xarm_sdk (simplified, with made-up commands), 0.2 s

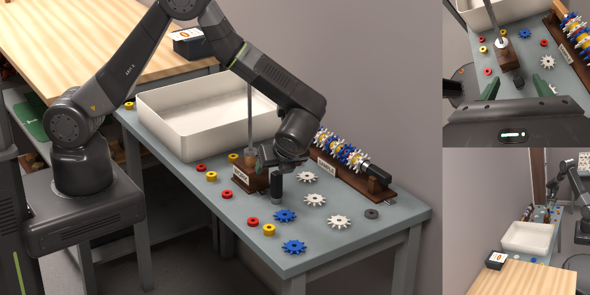R 455 -268 106, 19 63 -75, 96 -29 0, 72. Base. Camera -380 -1478 979, 43 76 -49, 86 -51 -4
arm.set_servo_cartesian([454.8, -267.7, 105.6, -179.9, -41.2, 73.3])
arm.set_gripper_position(555)
base.move(0.0, 0.0, 0.0)

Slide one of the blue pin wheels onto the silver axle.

arm.set_servo_cartesian([446.7, -307.7, 76.8, -180.1, -40.6, 71.4])
base.move(0.0, 0.1, 0.0)
